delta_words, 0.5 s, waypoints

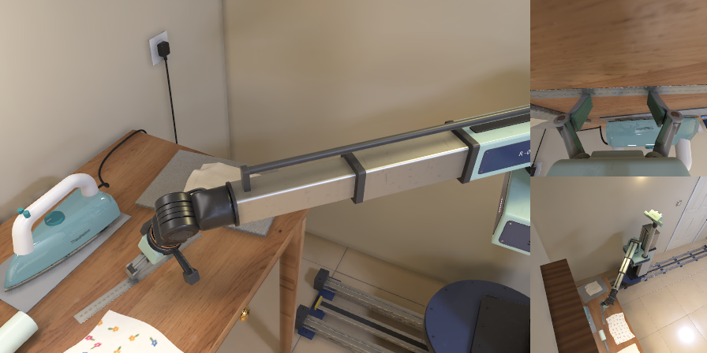R -247 769 667, -40 86 31, -64 -2 -77, 88. Base. Camera 778, 0 63 78, 100 0 0

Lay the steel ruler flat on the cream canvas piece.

R right 109 down 4 near 3 cw 21 close 1
